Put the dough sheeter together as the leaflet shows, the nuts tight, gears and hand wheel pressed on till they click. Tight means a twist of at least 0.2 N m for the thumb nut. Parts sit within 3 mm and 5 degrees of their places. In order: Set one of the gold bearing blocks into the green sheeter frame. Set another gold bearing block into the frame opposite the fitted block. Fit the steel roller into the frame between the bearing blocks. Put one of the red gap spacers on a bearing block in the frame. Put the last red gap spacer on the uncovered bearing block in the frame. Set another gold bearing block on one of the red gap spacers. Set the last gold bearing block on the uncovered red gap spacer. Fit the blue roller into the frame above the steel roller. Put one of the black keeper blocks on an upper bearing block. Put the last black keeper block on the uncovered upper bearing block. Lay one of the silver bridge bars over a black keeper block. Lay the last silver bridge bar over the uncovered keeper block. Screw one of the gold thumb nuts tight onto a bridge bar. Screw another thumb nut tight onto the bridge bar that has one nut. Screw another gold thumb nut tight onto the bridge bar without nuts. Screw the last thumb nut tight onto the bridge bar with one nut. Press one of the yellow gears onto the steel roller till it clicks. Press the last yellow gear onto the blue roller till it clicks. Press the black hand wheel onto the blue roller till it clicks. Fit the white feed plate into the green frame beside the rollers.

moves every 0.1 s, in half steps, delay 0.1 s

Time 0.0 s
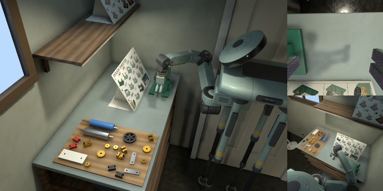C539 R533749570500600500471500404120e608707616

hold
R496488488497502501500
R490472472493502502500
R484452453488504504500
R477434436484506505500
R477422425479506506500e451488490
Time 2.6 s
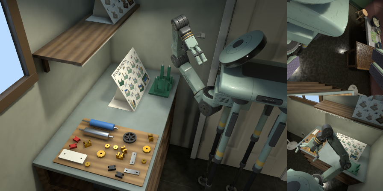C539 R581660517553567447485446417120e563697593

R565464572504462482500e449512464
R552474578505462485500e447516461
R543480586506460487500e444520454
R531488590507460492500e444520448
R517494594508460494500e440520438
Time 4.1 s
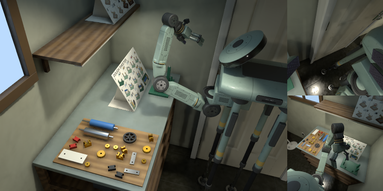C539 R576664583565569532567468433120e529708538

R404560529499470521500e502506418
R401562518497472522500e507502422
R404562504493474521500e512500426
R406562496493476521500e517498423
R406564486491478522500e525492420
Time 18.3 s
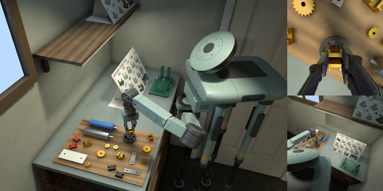C539 R488752485499600499404499471022e559706432

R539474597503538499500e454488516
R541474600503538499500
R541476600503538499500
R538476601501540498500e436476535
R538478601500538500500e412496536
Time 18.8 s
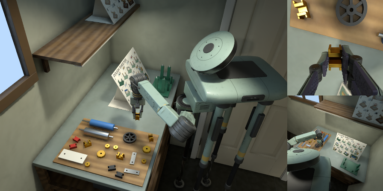C539 R498745511500600500400500505022e548700437

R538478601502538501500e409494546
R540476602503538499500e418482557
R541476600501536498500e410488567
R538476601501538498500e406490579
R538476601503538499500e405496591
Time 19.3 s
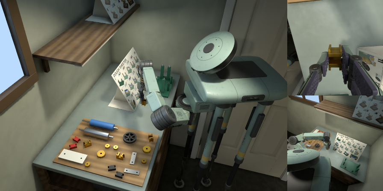C539 R508739538500600499408500539022e525696451

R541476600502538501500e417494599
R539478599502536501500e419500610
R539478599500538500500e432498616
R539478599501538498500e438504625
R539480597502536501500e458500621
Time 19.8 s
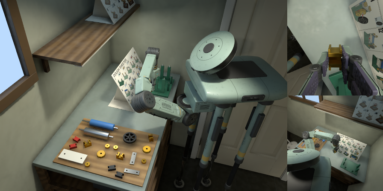C539 R518733565500600499427500569022e502694479

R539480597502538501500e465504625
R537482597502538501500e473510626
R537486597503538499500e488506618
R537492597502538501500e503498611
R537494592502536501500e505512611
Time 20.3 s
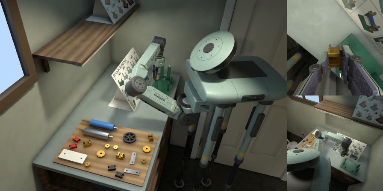C539 R528728591500600500455501589022e494696513

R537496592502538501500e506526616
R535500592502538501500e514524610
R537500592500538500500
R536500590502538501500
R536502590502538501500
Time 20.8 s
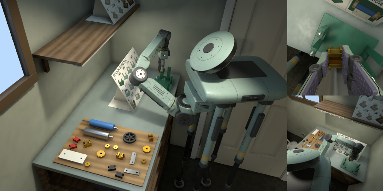C539 R537727616500600499488501599022e497699543

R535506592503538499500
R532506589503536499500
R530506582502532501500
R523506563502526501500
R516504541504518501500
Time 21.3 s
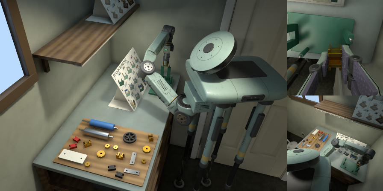C539 R546728639500600499522501598022e510702565

R504502520
R500500506
hold
hold
R496514499498500499500
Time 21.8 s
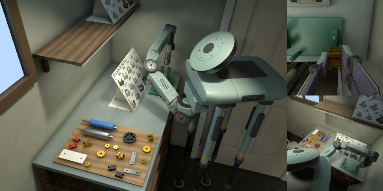C539 R548729645500600500529500596022e513702569

R494530498
R494532498e485522501
R498526499
R501530498
R500542500
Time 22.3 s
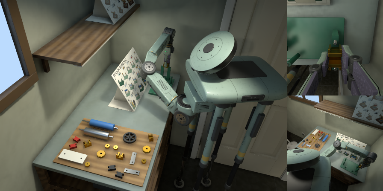C539 R548736645500600500529500596022e511706569

R500562500
R500574500
R501570498
R501556498
R500540500
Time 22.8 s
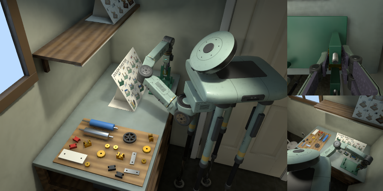C539 R548753645500600500529500596022e506713568

R500524500
hold
R500502500
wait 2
R500500500500500500510
R498500499500500500508
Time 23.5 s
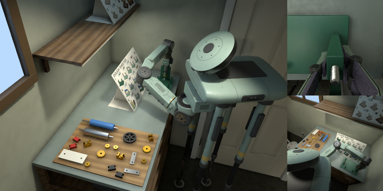C539 R548758645500600500529500596022e504716568

hold
hold
R502486501
R502464501
R500436500
